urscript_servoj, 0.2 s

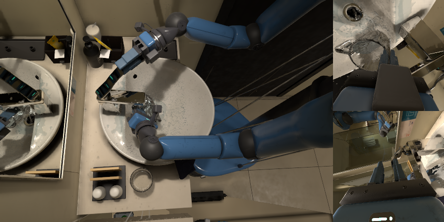R joints -23 11 101 47 -45 -134, 586 129 299, 56 81 -18, -10 -14 -98, 29. L joints 19 1 97 53 -82 57, 527 185 121, 47 -68 -57, 79 2 62, 7. Torso joints 757. Camera 402 435 909, 2 -32 -95, -96 -28 8
servoj([-0.4055, 0.1952, 1.7674, 0.8288, -0.7915, -2.3320]) # right
rq_move(178) # right
servoj([0.3379, 0.0181, 1.6983, 0.9295, -1.4392, 0.9949]) # left
rq_move(235) # left
set_torso([0.757])

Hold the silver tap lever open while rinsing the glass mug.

servoj([-0.4060, 0.1944, 1.7686, 0.8289, -0.7904, -2.3319]) # right
servoj([0.3389, 0.0210, 1.6985, 0.9321, -1.4444, 1.0006]) # left
rq_move(255) # left
